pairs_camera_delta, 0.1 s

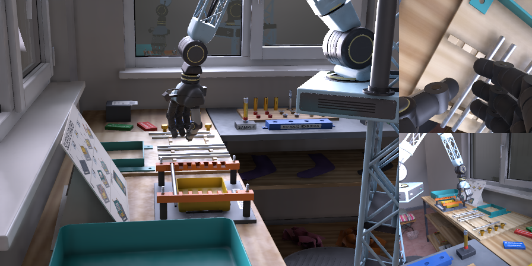R -45 -3 1801, -9 92 38, -57 -36 74, 16, tips 0 -21 176, 30 18 178, 0 18 178, -30 18 178. Base. Camera 627, 0 -96 -28

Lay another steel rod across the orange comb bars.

position x=+5 y=-13 z=+55 rotation rx=+1.9 ry=+10.8 rz=+4.0 grip=-1 thumb thumb_x=+0 thumb_y=+0 thumb_z=-1 index index_x=+0 index_y=+0 index_z=+0 middle middle_x=+0 middle_y=+0 middle_z=+0 ring ring_x=+0 ring_y=+0 ring_z=+0
